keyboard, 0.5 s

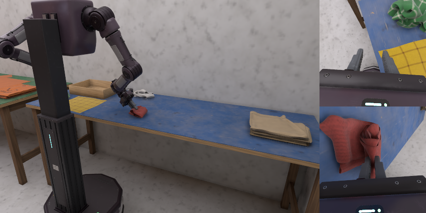R -164 530 1388, 65 61 -45, 52 -79 -33, 9. L -835 420 1513, -38 88 28, 71 8 69, 43. Base. Camera 576, 0 35 94, 100 0 0

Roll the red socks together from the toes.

R> a3 f2 w13 x2
